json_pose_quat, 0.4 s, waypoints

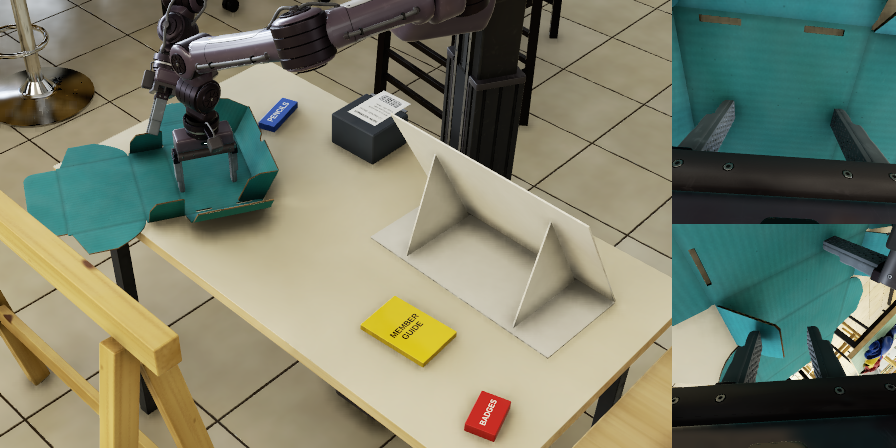R 595 -58 73, 42 52 -74, -1 82 57, 44. L 513 66 15, 0 0 -100, 100 1 0, 95. Base. Camera 748 1657 1240, -23 -73 -65, -95 30 0
{"right": {"position": [0.595, -0.058, 0.073], "rotation": [0.207, 0.061, 0.931, 0.293], "gripper": 0.044}, "left": {"position": [0.513, 0.066, 0.015], "rotation": [0.002, -0.702, -0.712, -0.001], "gripper": 0.095}, "base": [0.000, 0.000, 0.000]}

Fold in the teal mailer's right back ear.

{"right": {"position": [0.597, -0.052, 0.070], "rotation": [0.208, 0.058, 0.935, 0.280]}, "left": {"position": [0.513, 0.065, 0.000], "rotation": [0.006, -0.705, -0.710, 0.007], "gripper": 0.096}}
